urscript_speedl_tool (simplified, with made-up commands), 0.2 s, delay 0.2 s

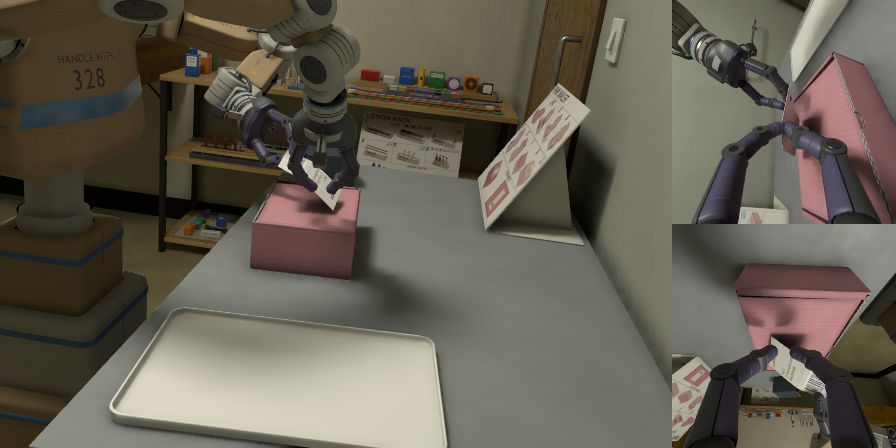R 7 299 1022, 4 87 49, -100 0 8, 13, tips 0 -15 146, 0 14 146. L -50 278 1110, 56 26 -78, -38 92 3, 0, tips 0 5 145, 0 -8 146. Base. Camera 1212, 3 33 94, 100 -10 0

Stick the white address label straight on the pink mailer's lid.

right: speedl(in_tool([-0.003, 0.000, 0.001, 0.00, 0.00, 0.00]), a=5)
right: rq_move(228)
right: set_thumb([0.000, 0.000, 0.000])
right: set_index([0.000, 0.000, 0.000])
left: speedl(in_tool([-0.002, 0.000, -0.002, 0.00, 0.00, 0.00]), a=5)
left: rq_move(255)
left: set_thumb([0.000, 0.000, 0.000])
left: set_index([0.000, 0.000, 0.000])
set_base([0.000, 0.000, 0.00])
